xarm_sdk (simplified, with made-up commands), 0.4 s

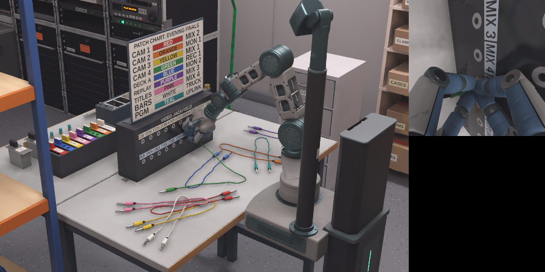R 635 -101 942, 62 -1 -78, 55 -71 44, 6, tips 0 -16 155, 9 0 153, 0 9 153, -14 0 155. Base. Camera -863 1605 2016, 58 -69 -43, -77 -64 0
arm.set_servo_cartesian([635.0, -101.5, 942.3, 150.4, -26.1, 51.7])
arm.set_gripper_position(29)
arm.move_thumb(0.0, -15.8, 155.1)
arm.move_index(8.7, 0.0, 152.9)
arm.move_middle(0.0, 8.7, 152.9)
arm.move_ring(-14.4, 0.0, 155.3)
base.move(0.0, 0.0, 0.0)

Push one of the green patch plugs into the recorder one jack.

arm.set_servo_cartesian([647.6, -100.6, 941.9, 145.9, -29.7, 53.7])
arm.set_gripper_position(0)
arm.move_thumb(0.0, 3.3, 143.6)
arm.move_index(-14.8, 0.0, 135.5)
arm.move_middle(0.0, -14.9, 135.4)
arm.move_ring(14.4, 0.0, 135.0)
